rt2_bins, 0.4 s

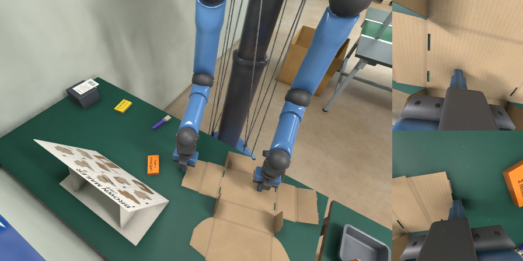R 411 -250 17, 0 -1 -100, -17 -98 1, 0. L 456 77 15, 0 1 -100, -15 -99 -1, 0. Base. Camera 859 -192 841, -63 -3 -78, -11 99 5

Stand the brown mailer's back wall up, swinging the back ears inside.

0 128 134 149 128 128 128 254 128 128 128 128 128 128 254 128 128 128
